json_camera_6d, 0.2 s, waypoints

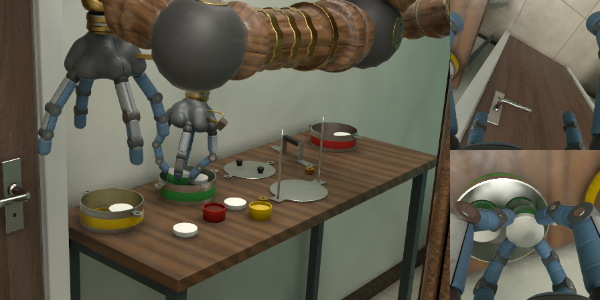R -111 49 1858, -23 96 14, -97 -23 1, 46, tips 0 -32 178, 33 0 177, -1 33 178, -33 0 178. L -202 -23 1280, -4 95 31, 56 28 -78, 195, tips 0 110 179, 110 0 179, 0 -110 179, -110 0 179. Camera 711, 4 -95 -32
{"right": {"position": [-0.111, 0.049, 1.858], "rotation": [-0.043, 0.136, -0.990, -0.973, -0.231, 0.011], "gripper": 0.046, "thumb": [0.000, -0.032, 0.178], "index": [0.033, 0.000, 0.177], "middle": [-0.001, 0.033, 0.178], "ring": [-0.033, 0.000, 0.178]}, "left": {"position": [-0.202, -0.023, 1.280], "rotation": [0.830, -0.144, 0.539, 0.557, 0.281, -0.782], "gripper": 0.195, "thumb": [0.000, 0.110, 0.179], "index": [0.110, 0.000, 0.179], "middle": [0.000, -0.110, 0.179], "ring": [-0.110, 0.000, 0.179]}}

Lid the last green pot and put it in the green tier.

{"right": {"position": [-0.113, 0.065, 1.865], "rotation": [-0.043, 0.137, -0.990, -0.972, -0.234, 0.010], "gripper": 0.031, "thumb": [0.000, -0.004, 0.162], "index": [-0.005, 0.001, 0.154], "middle": [0.000, -0.007, 0.153], "ring": [0.005, 0.000, 0.154]}, "left": {"position": [-0.202, -0.023, 1.280], "rotation": [0.830, -0.144, 0.539, 0.557, 0.281, -0.782], "gripper": 0.195, "thumb": [0.000, 0.110, 0.179], "index": [0.110, 0.000, 0.179], "middle": [0.000, -0.110, 0.179], "ring": [-0.110, 0.000, 0.179]}}
